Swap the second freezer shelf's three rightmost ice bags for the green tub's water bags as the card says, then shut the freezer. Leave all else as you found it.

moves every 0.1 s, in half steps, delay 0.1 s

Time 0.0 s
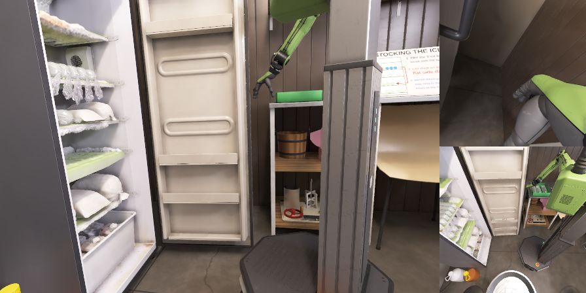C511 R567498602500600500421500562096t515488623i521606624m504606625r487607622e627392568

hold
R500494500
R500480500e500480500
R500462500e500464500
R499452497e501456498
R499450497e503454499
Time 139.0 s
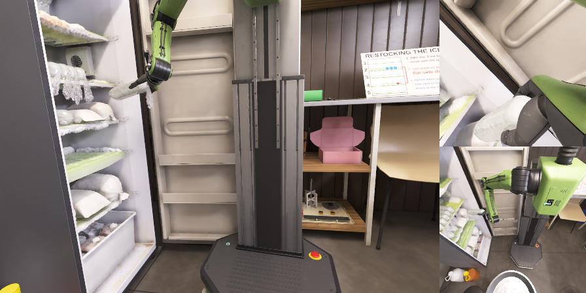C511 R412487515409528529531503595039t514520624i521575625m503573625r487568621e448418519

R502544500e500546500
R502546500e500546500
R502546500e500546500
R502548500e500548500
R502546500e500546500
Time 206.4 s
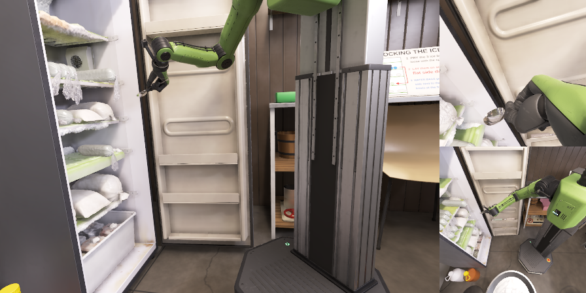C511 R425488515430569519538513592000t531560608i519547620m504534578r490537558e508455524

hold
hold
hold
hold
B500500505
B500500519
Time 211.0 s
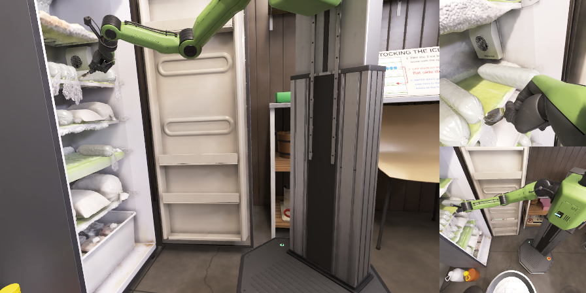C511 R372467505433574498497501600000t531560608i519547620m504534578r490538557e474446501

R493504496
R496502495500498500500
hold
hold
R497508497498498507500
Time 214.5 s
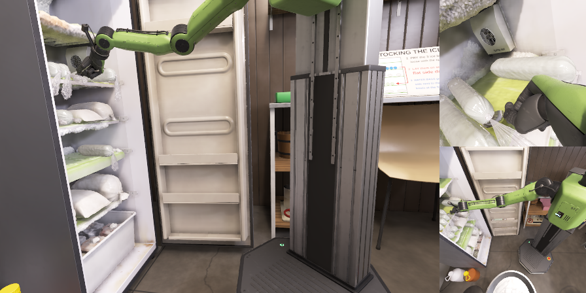C511 R356470507421560484493516598000t531559609i519544619m504534578r491537557e469443495

hold
R495502504501500496500
R490502507
R486500508500500494500
R486500508498500494500
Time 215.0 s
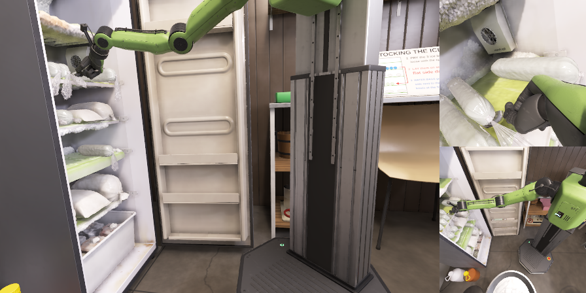C511 R354470508423562484493516598000t532559609i519544619m504534578r490537558e467442493

R486500508498500494500
R488500508
R488500510499498496500
R488500510
R492500507498500499500
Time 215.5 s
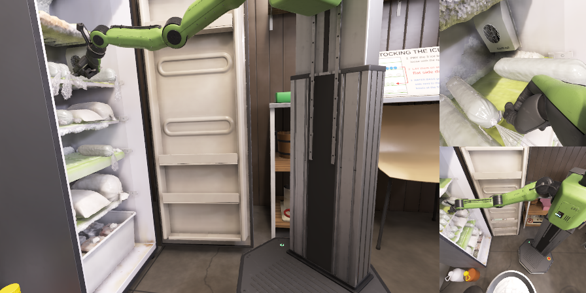C511 R351470510425564482492518598000t532558609i519544619m504534579r490537558e463437489

hold
hold
hold
R513502502502502501500
R525504499506502505500
R532504496506502506500
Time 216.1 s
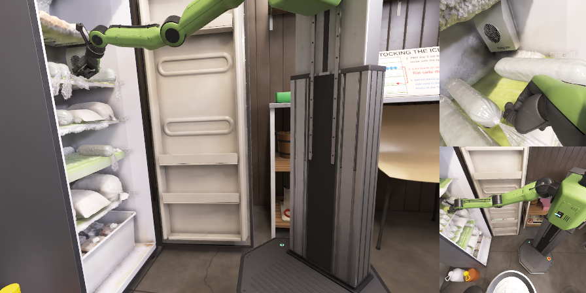C511 R352470510424563483493517598000t532559609i519544619m504534579r490537558e465440491

R532504496506502505500
R532504494506502505500
R531502493505502503500
R529502493505502503500
R529502493
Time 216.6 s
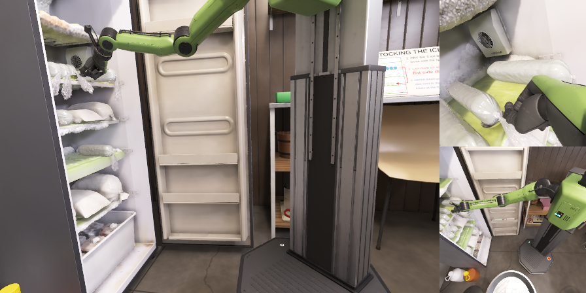C511 R360470509421560488494512599000t532559609i519544619m504534579r490537558e473445500

R530502495504502501500
R530502495504500501500
R530502495505500503500
R530502495
R528502496504502501500
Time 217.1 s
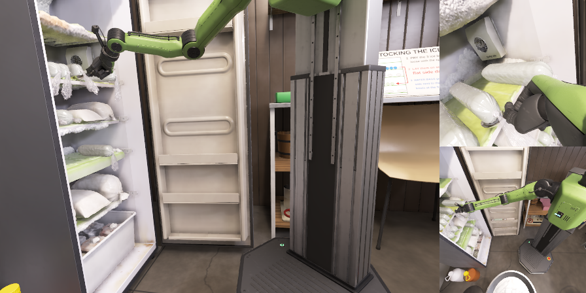C511 R367471508419558491494508599000t532559609i519544619m504534579r490537558e479446507

R528502496
R528500496504500501500
R528500496504500501500
R525498494504500499500
R525496494504502499500
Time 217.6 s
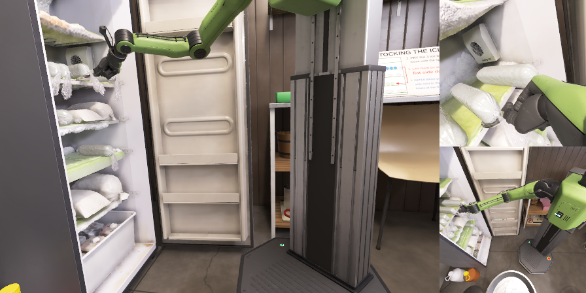C511 R375471507419558494495504600000t532559609i519544619m504534579r490537558e483445513

R527496494504500501500
R530496495504500501500
R530496497504500501500
R526496496504500501500
R518496497
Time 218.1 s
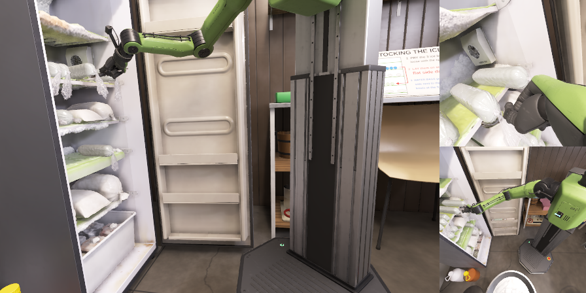C511 R382471507419558496496501600000t532559609i519544619m504534579r490537558e487442518

R508498498
hold
hold
R502498499
R502500499
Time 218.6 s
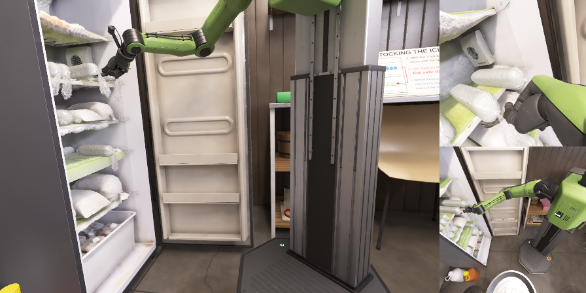C511 R383471506419558497496500600000t531559609i519544619m504534579r490537558e487442518

R502502499500500500500
R501504502
hold
R502502499500500500500
R502502499
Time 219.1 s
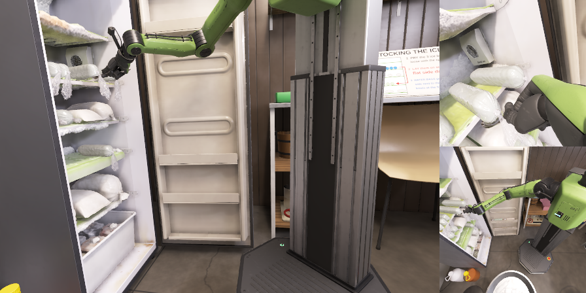C511 R383473506419559496496501600000t532559609i519545619m504534579r490537558e487442518

R502502499
R502500499500500500500
R502500499
R502500499
R502502499
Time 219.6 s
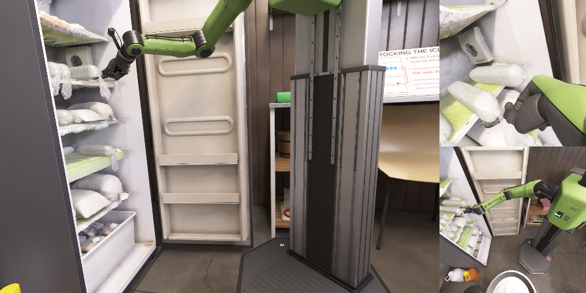C511 R383473506420559496496501600000t531558609i519544619m504534579r490537558e487443518

R500502500499500498500
R500504500
hold
R502502499
R502502499
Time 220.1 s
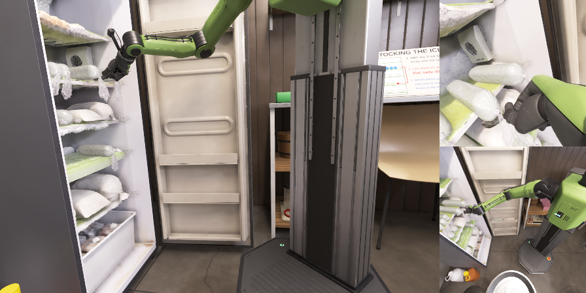C511 R383474506420560496496501600000t531558609i519544619m504534579r490537558e487444517

R500502500501500498500
R500504500
R500504500
hold
hold
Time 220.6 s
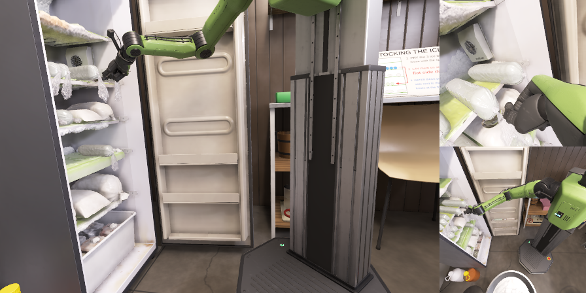C511 R383475506421561496496501600000t531558609i519544619m504534579r490537558e487444517

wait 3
R499500498
hold
hold
R501500498500500500500
hold
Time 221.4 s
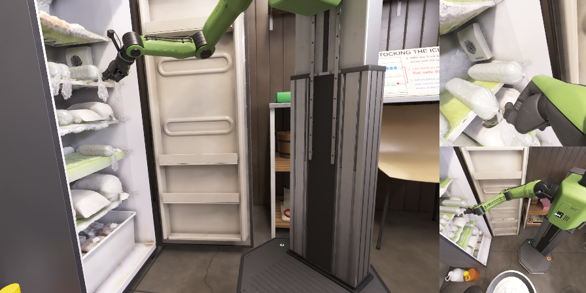C511 R383475506421561496496501600000t531558609i519544619m504534579r490537558e487444517

hold
hold
R504508499496504499500
R506518498494506500500
R508522498492506500500
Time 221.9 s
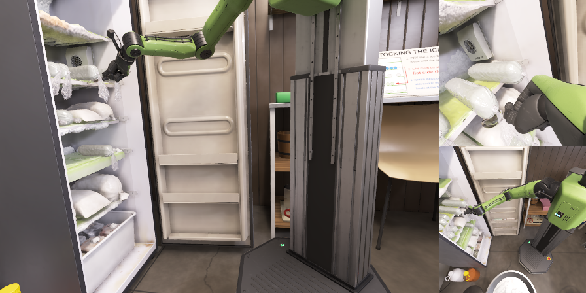C511 R383477506421561496498503600000t531558609i519544619m504534579r490537558e487446516

R508522498494506500500
R511524496494504500500
R513528496494504500500
R516532497494502500500
R520534498494500500500
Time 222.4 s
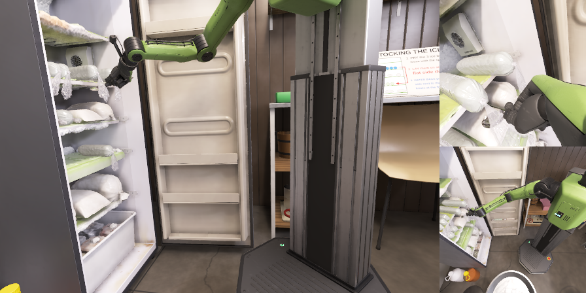C511 R386483506421561496502509600000t531559609i518545619m504534579r490537558e489448515

R531530493498500499500
R543522489
R554512486503500497500
R562506483506500494500r500501501
R565500480506500494500i500497499r500501502
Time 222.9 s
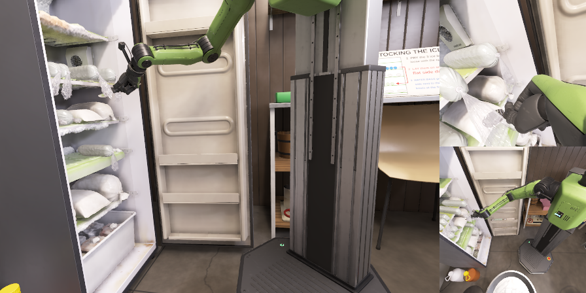C511 R397489504422562495502510600000t531559609i519544619m504534579r490537558e495447520

R563496481506500494500
R564492476506502494500r499501502
R567488471506504492500
R567484465503504491500r499501500
R567484459501504489500
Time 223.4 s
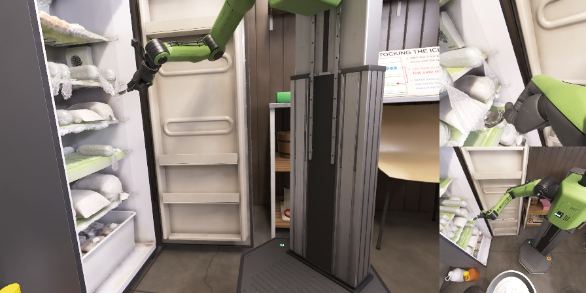C511 R414488498426567500504504600000t531559609i518545620m504534579r489538560e499446524

R568504448496502487500
R569526437488498483500
R571540432483492480500
R573542430483486480500
R577542431485480479500
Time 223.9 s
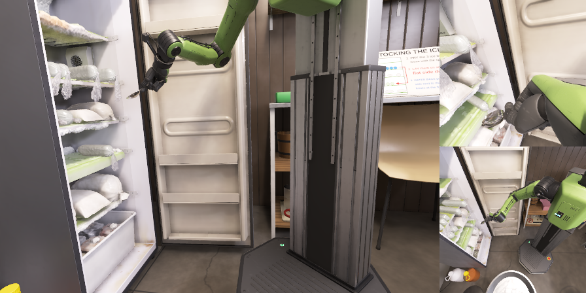C511 R432492483436576493502511599000t531559609i518545620m504534579r489538560e507457519

R579540430483474480500
R579538430482470482500
R580538432483470484500
R578536434481468485500
R577534437479468487500
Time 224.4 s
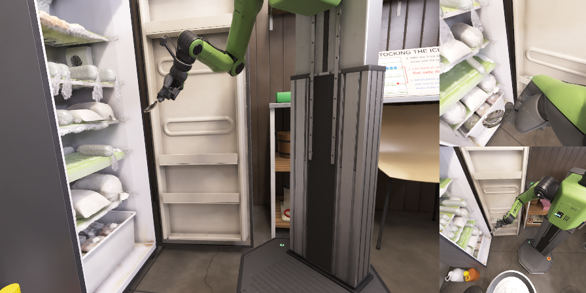C511 R453502465454583468482527595000t531559609i518545620m504534579r489538560e524465516

R576530441481468491500
R575526446479466494500
R574524448478466496500
R575524450479466498500
R575522452477468501500
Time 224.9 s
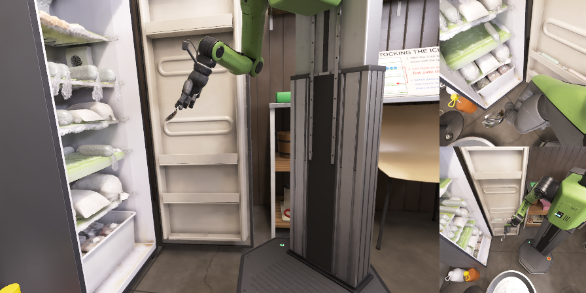C511 R473509451473577442458545579000t531559609i518545620m504534579r489538560e544465517

R577520451476470503500
R582518452473472506500
R587516455472474511500
R583514462475480514500
R568510471480486517500
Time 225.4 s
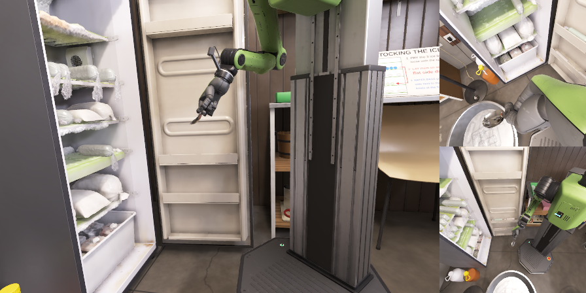C511 R494513438486560421438557554000t531559609i518545620m504534579r489538560e571459512

R542504485489492512500
hold
hold
hold
hold
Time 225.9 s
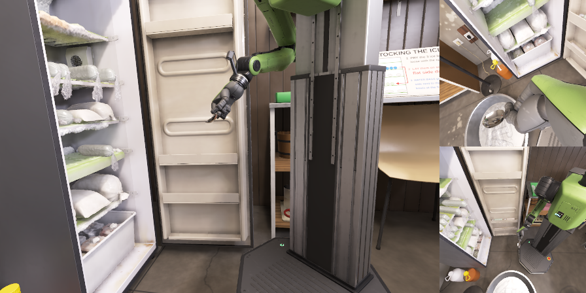C511 R501514435487554417432556547000t531559609i518545620m504534579r489538560e580456509

hold
B500500499
B500500495
R500500500 B500500488
B499500480
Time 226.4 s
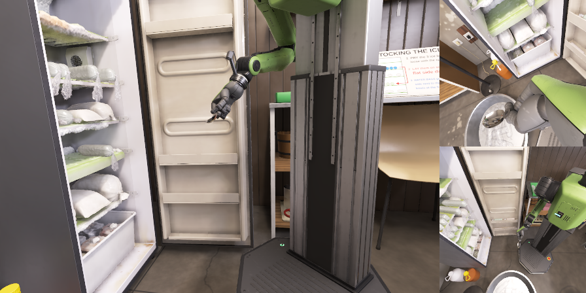C511 R501514436486554417432556548000t531559609i518545620m504534579r489538560e581455509

B499500473
B499500467
B499500460
B498500455
B498500449
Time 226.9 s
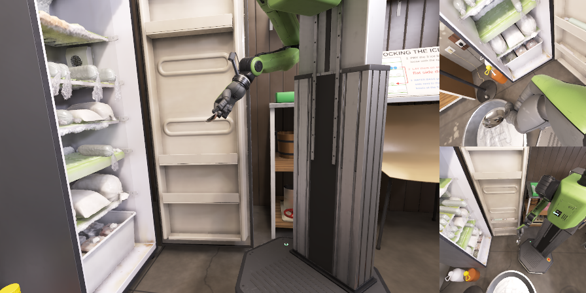C511 R502514444477554419438556555000t531559609i518545620m504534579r489538560e590455508

B498500444
B498500438
R500500500 B498500433
B498500429
B498500425
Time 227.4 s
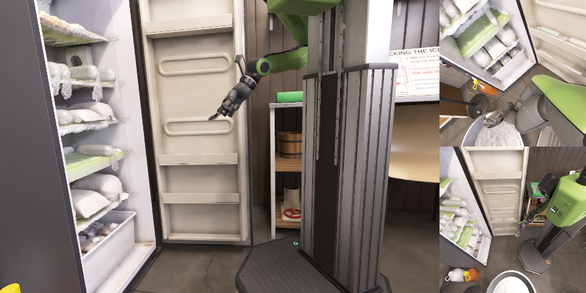C511 R507514462458554427454556569000t531559609i518545620m504534579r489538560e607455503

B498500422
R500500500 B497500418
B497500416
B497500414
B498500412
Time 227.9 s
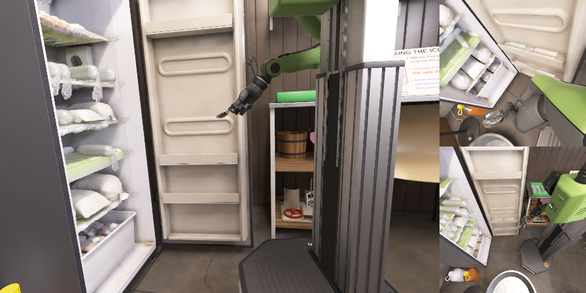C511 R519514481438554443476556579000t531559609i518545620m504534579r489538560e626455492

B497500411
B497500411
B497500410
B497500410
B497500412
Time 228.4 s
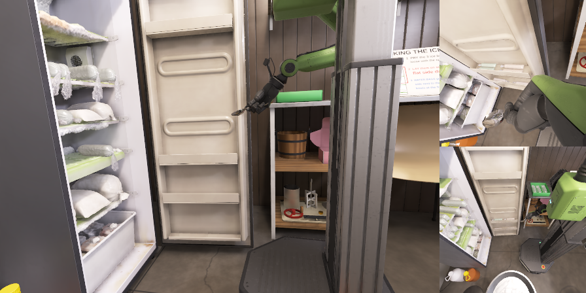C511 R535514495425554463499556583000t531559609i518545620m504534579r489538560e642455473

B497500414
B498500416
B497500419
B497500421
B497500425
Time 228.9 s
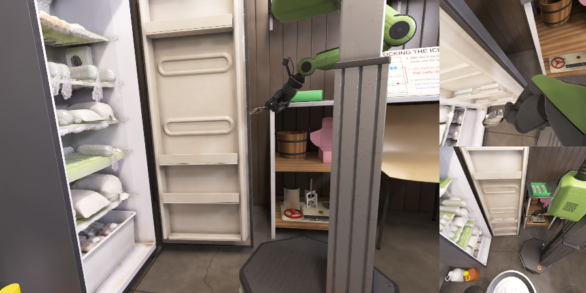C511 R556514505417554487524556579000t531559609i518545620m504534579r489538560e651455451

B498500429
B498500433
B498500439
B498500444
B498500450
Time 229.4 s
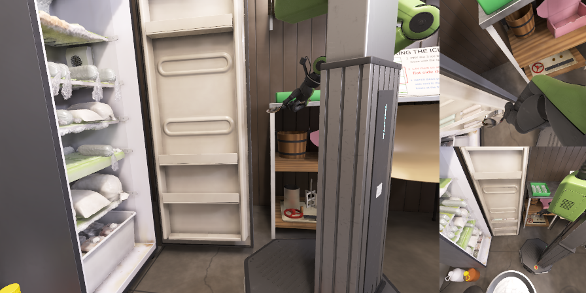C511 R574514508416554507542556571000t531559609i518545620m504534579r489538560e654455433

B499500455
B499500461
R498500501 B499500468
B499500475
B499500481
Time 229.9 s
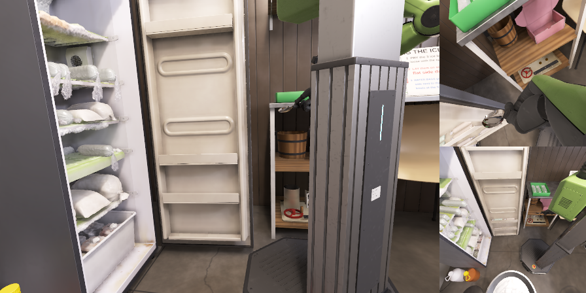C511 R585514507418554519552556564000t531559609i518545620m504534579r489538560e653455423

B499500488
B500500495
hold
R498500501
hold
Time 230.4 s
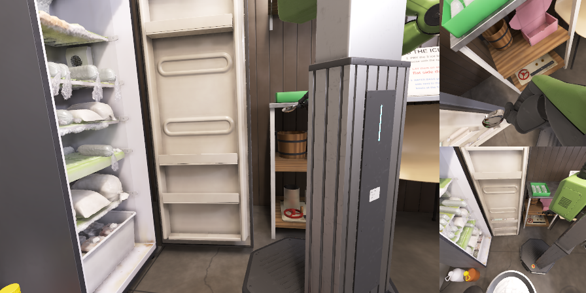C511 R587514507419554522554556563000t531559609i518545620m504534579r489538560e653455421

hold
hold
R513498514502488488500
R525494529503476477500
R534490540506468469500
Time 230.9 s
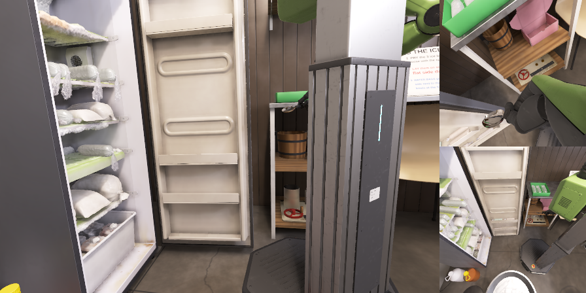C511 R589514509422560516553551568000t531559609i518545620m504534579r489538560e659456428

R538492543508466466500
R540488544509468464500
R540486544508470462500
R544484547509472459500
R549482549508474458500
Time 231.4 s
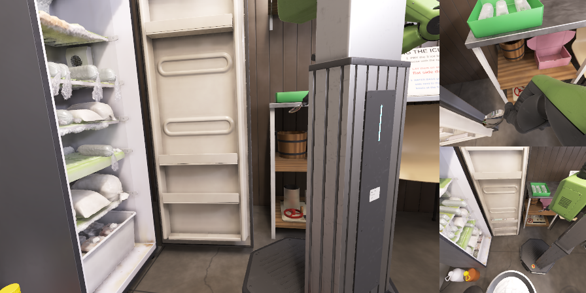C511 R599512519440580503545532583000t531559609i518545620m504534579r489538560e676451453

R554476551507478454500
R558472551508482453500
R563464552508490451500
R568460554508496451500
R571456555508506453500
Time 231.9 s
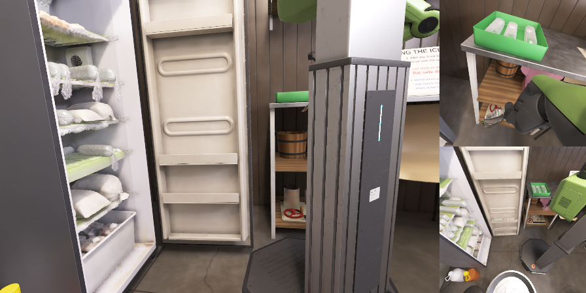C511 R616505532477597502539508592000t531559609i518545620m504534579r489538560e684441478

R573452556510514457500
R575452555512524462500
R575454555516530467500
R573456556520536474500
R572460559522542480500
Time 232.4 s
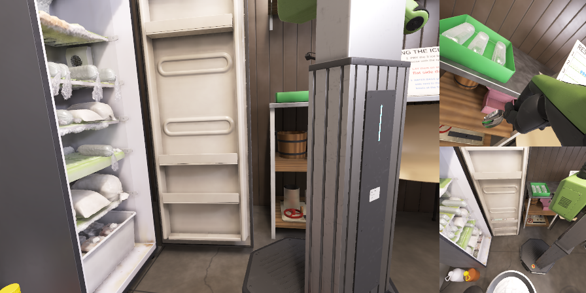C511 R636494547512598513553482583000t531559609i518545620m504534579r489538560e684434493

R568470558523544488500
R563478558526544494500
R558484560529542501500
R552492563529540507500
R547500565530538514500
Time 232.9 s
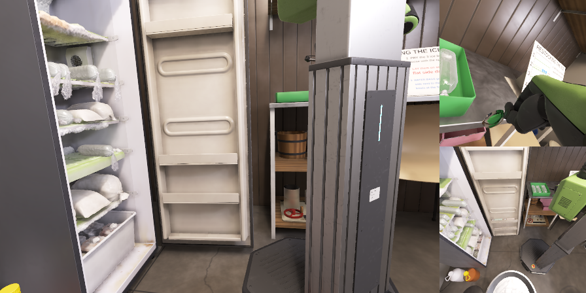C511 R652487563525593527578464551000t531559609i518545620m504534579r489538560e681437498

R541504565531536517500
R536508565533532521500
R531512563532530524500
R526516563532530525500
R523518564531528528500
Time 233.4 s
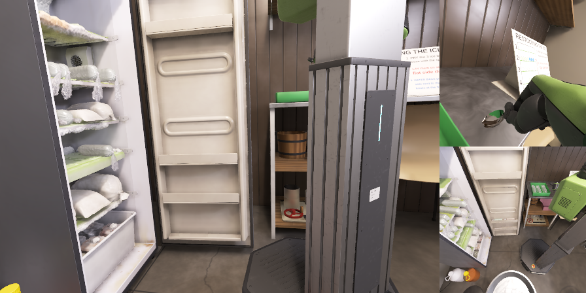C511 R662490583519587546596473512000t531559609i518545620m504534579r489538560e675445501

R523518564531526528500
R520520563532526530500
R516522563533526532500
R514524564532524530500
R513524562530522531500
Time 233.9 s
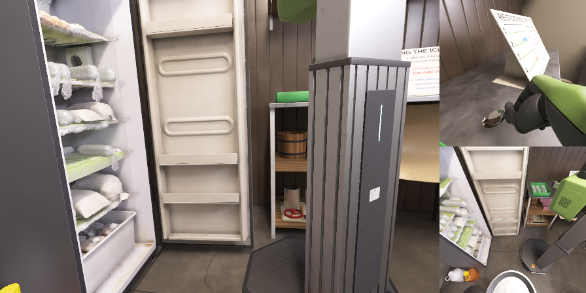C511 R666495599511576564599497486000t531559609i518545620m504534579r489538560e667453506

R509522553527520528500
R502512532516512517500
R500504511
hold
hold
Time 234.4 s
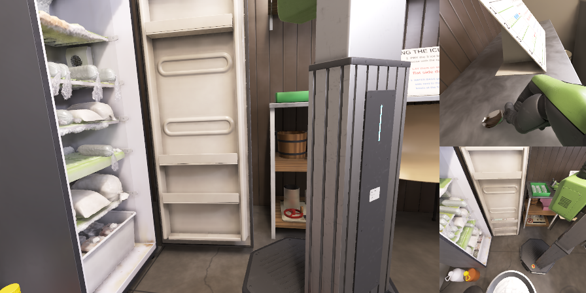C511 R668498608507568573596516476000t531559609i518545620m504534579r489538560e662455510

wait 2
R500498500
R502498499
hold
R500500500
hold
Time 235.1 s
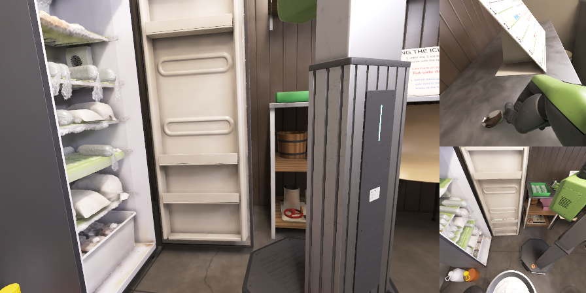C511 R668498608507568573596515476000t531559609i518545620m504534579r489538560e662455509

R500500500
R501508502496500500500
R501516502488498498500
R499520503484498498500
R501518502486498497500
R501510502490498498500
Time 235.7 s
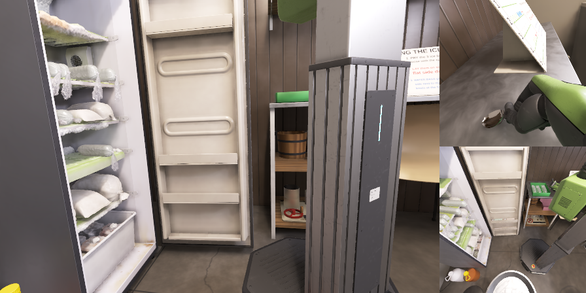C511 R668502608507575566596512476000t531559609i518545620m504534579r489538560e659457512

hold
hold
hold
Rt503488507r501499498
Rt509475511r502499497
Rt509472512i501497499r503499497
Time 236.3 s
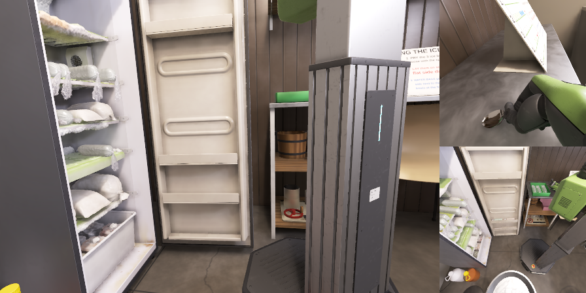C511 R668502608507575565597511476000t534556611i518544619m504534578r490538559e658457512

Rt508470509i500499500r503500498
Rt508470504i500501501r501501500
Rt510482498i500499499r499501502
Rt511498495m500500499r497502503
Rt511509493r497502504
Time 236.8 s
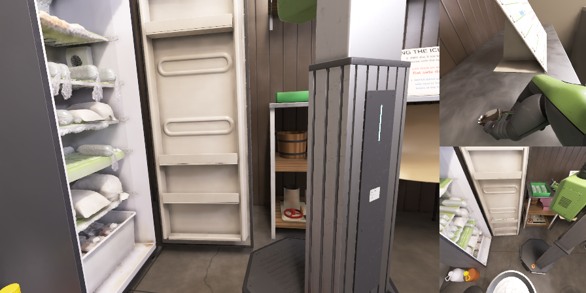C511 R668502608507575565597511476008t549515621i519542619m504534577r492538558e658457512

Rt511509495i500499500r497502504
Rt508505496r498501502
Rt505503498r499499500
Rt501502499r501498497
Ri499506503m500501506r502498503
